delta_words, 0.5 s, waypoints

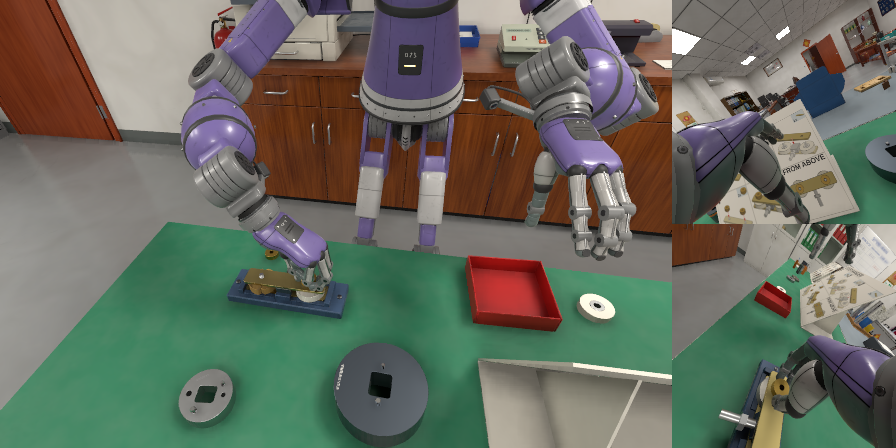R -71 474 415, -1 100 0, 93 1 -38, 18, tips 16 30 124, 24 65 125, 6 61 125, -10 41 57. L 259 307 333, -8 90 -42, -2 42 91, 96, tips 15 12 123, 21 -106 124, 4 -106 125, -13 -107 122. Base. Camera 534, -3 65 76, 100 5 0

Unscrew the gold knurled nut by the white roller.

R right 1 away 1 tipaway 1 ccw 51 close 15t501519494i498490497m501490496r500502498 L right 0t500500500r500500500 B500500500
